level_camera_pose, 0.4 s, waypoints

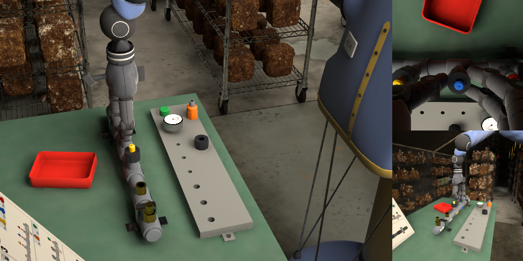R -158 774 1105, -1 100 0, -23 0 97, 24, tips 0 -24 176, 15 23 177, -15 22 177. Camera 862, 0 58 82, 100 -1 0
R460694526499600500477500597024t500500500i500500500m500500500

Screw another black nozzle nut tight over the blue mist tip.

R460694526499600500555500584009t500525489i500480493m500480492
